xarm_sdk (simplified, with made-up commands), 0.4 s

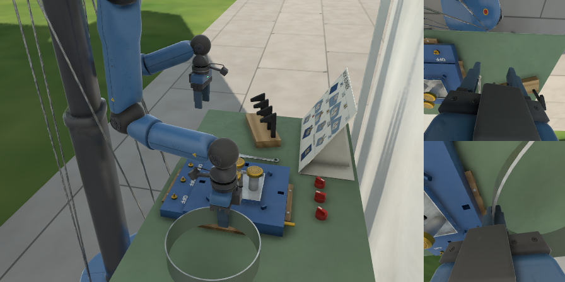R 292 -389 81, 1 1 -100, -39 -92 -1, 6. L 281 169 182, 0 1 -100, 48 88 0, 61. Base. Camera 193 -1091 768, 8 85 -52, 99 -11 -1
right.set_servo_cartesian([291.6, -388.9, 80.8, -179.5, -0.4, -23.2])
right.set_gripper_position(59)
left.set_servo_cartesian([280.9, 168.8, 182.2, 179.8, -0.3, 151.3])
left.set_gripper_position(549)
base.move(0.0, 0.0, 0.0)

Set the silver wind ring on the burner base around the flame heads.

right.set_servo_cartesian([307.4, -330.9, 122.9, -180.3, 0.1, 4.5])
right.set_gripper_position(0)
left.set_servo_cartesian([280.8, 169.3, 182.0, 179.8, -0.2, 151.3])
base.move(-0.1, 0.0, 0.0)
